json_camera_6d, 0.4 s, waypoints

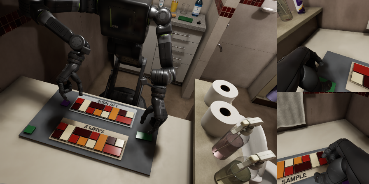R -279 16 697, 23 91 33, -76 38 -52, 27, tips 15 18 125, 15 76 125, 6 43 74, -10 40 66, -22 39 59. L 34 150 697, -52 75 41, -51 -66 56, 26, tips 15 -18 125, 15 -76 126, 7 -44 74, -10 -40 66, -21 -39 60. Base. Camera 1515, 11 -69 -72
{"right": {"position": [-0.279, 0.016, 0.697], "rotation": [0.607, 0.135, -0.783, -0.761, 0.381, -0.525], "gripper": 0.027, "thumb": [0.015, 0.018, 0.125], "index": [0.015, 0.076, 0.125], "middle": [0.006, 0.043, 0.074], "ring": [-0.010, 0.040, 0.066], "little": [-0.022, 0.039, 0.059]}, "left": {"position": [0.034, 0.150, 0.697], "rotation": [-0.687, -0.081, -0.723, -0.507, -0.659, 0.555], "gripper": 0.026, "thumb": [0.015, -0.018, 0.125], "index": [0.015, -0.076, 0.126], "middle": [0.007, -0.044, 0.074], "ring": [-0.010, -0.040, 0.066], "little": [-0.021, -0.039, 0.060]}, "base": [0.000, 0.000, 0.000]}

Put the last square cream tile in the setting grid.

{"right": {"position": [-0.385, -0.008, 0.656], "rotation": [0.419, 0.238, -0.876, -0.902, 0.219, -0.372], "gripper": 0.027, "thumb": [0.015, 0.018, 0.125], "index": [0.015, 0.075, 0.125], "middle": [0.007, 0.043, 0.073], "ring": [-0.010, 0.040, 0.066], "little": [-0.021, 0.039, 0.059]}, "left": {"position": [0.033, 0.150, 0.698], "rotation": [-0.686, -0.081, -0.723, -0.507, -0.659, 0.555], "gripper": 0.026, "thumb": [0.015, -0.018, 0.125], "index": [0.015, -0.075, 0.126], "middle": [0.007, -0.044, 0.074], "ring": [-0.010, -0.040, 0.065], "little": [-0.021, -0.039, 0.060]}, "base": [0.000, 0.001, 0.000]}
